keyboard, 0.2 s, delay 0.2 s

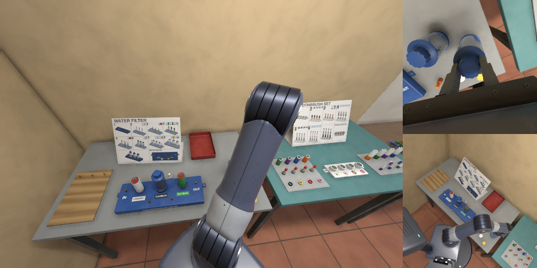R 277 633 467, 0 100 0, 100 0 -6, 36. Base. Camera 790, 0 67 74, 100 0 0

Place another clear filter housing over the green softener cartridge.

> a31 r26 s19 q8 x35
